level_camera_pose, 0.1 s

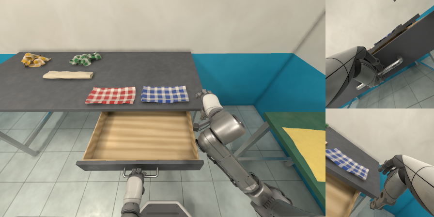R 177 455 415, -1 87 50, -2 -50 87, 89, tips 10 -2 134, 25 103 135, 7 103 135, -12 104 132. L -100 676 175, 0 82 57, 1 57 -82, 0, tips 17 -42 133, 29 -54 136, 6 -51 134, -11 -56 130. Base. Head 0 48. Camera 1386, 0 74 67, 100 0 0
R544614354499587550498450587089t500500500i500500500m500500500r500500500 L475669294500582557501557418000t500500500i500500500m500500500r500500500 B500500500 E500500

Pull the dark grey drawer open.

L475669291500583556500556417000t499482493i491517492m500504498r500503498 E499500
